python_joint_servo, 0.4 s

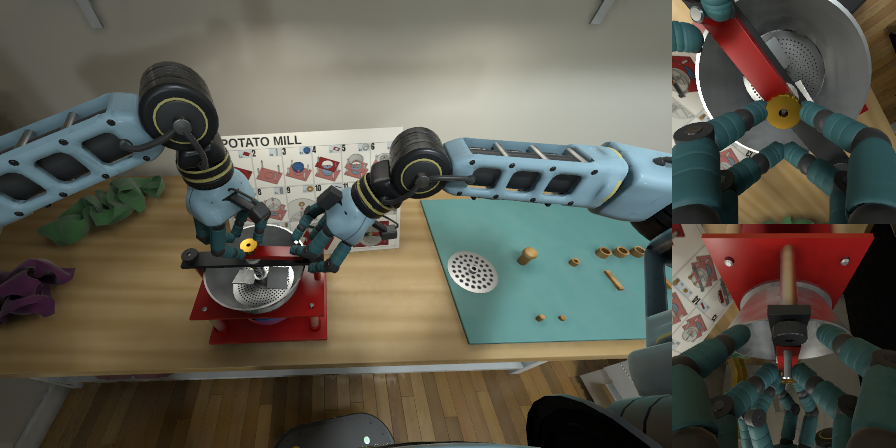R joints 94 53 -90 126 -79 49 78, 393 -7 1056, 8 67 -74, -99 13 0, 50, tips 19 -33 131, 19 33 131, -19 14 131, -19 -13 131. L joints 93 37 -78 110 -83 102 -150, 415 99 1067, 0 0 -100, -71 71 0, 19, tips 19 17 130, 19 -18 131, -19 -6 127, -19 6 127. Torso joints 714. Base. Camera 131 -13 1411, 64 -11 -76, -16 -99 0
right.servo_j([1.636, 0.923, -1.579, 2.207, -1.372, 0.855, 1.356])
right.gripper.move(0.050)
right.move_thumb(0.019, -0.033, 0.131)
right.move_index(0.019, 0.033, 0.131)
right.move_middle(-0.019, 0.014, 0.131)
right.move_ring(-0.019, -0.013, 0.131)
left.servo_j([1.627, 0.642, -1.362, 1.926, -1.442, 1.778, -2.623])
left.gripper.move(0.019)
left.move_thumb(0.019, 0.017, 0.130)
left.move_index(0.019, -0.018, 0.131)
left.move_middle(-0.019, -0.006, 0.127)
left.move_ring(-0.019, 0.006, 0.127)
torso.move(0.714)
base.move(0.000, 0.000, 0.000)

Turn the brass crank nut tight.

right.servo_j([1.637, 0.924, -1.578, 2.209, -1.372, 0.855, 1.358])
right.gripper.move(0.051)
right.move_index(0.019, 0.034, 0.131)
right.move_middle(-0.019, 0.011, 0.132)
right.move_ring(-0.019, -0.012, 0.131)
left.servo_j([1.621, 0.626, -1.352, 1.907, -1.447, 1.789, -2.845])
left.gripper.move(0.004)
left.move_thumb(0.019, 0.003, 0.125)
left.move_index(0.019, 0.004, 0.121)
left.move_middle(-0.019, 0.004, 0.122)
left.move_ring(-0.019, -0.004, 0.122)
